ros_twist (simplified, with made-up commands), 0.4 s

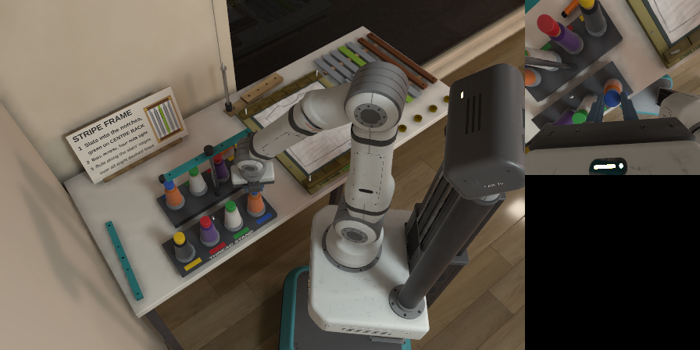R 344 -121 950, 4 -22 -98, -98 -19 0, 29. Base. Camera 213 562 1998, 9 -57 -82, -99 -10 -4

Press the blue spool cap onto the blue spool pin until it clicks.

twist: {linear: {x: -0.002, y: -0.002, z: -0.022}, angular: {x: 0.00, y: 0.00, z: 0.00}}
gripper: {position: 0.000}
cmd_vel: {linear: {x: 0.000, y: 0.000}, angular: {z: 0.000}}
